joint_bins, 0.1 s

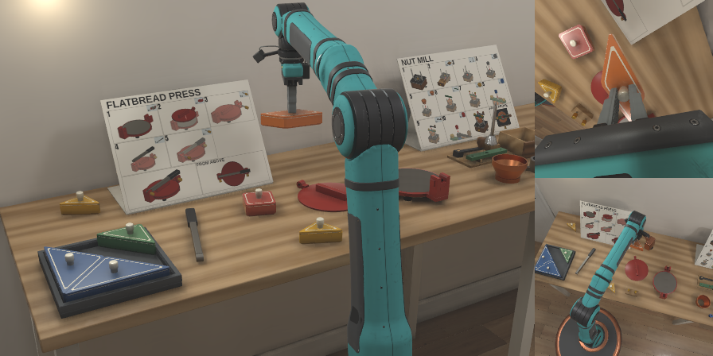R joints -31 8 76 0 95 100, 641 342 1094, 1 0 -100, 94 34 0, 17. Base. Camera -957 -107 1593, 88 28 -39, 30 -95 -2

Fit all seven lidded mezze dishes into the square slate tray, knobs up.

123 122 135 128 127 131 0 128 128 128
